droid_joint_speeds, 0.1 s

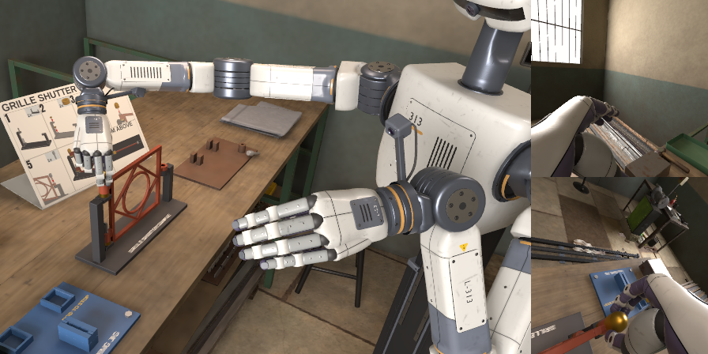R joints 78 44 -70 36 112 -90 -89, 640 -410 236, -1 0 -100, 17 99 0, 21, tips 15 29 124, 23 65 125, 7 66 125, -10 40 62, -21 40 56. L joints 38 20 -13 135 19 -86 65, 553 129 470, 57 -58 -58, -82 -38 -42, 96, tips 15 12 123, 21 -106 124, 4 -106 125, -13 -107 122, -28 -104 102. Torso joints 845. Camera 818 504 811, -48 -72 -51, -87 48 14

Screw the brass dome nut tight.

[-0.10, 0.77, -0.39, 1.48, -0.09, 1.49, 2.15, 0.93, 0.006, 0.013, -0.001, 0.000, 0.000, 0.000, 0.000, 0.000, 0.000, 0.000, -0.001, -0.014, 0.004, 0.006, -0.012, -0.01, 0.01, 0.03, -0.01, 0.03, 0.02, -0.01, 0.00, 0.000, 0.000, 0.000, 0.000, 0.000, 0.000, 0.000, 0.000, 0.000, 0.000, 0.000, 0.000, 0.000, 0.000, 0.000, -0.002]
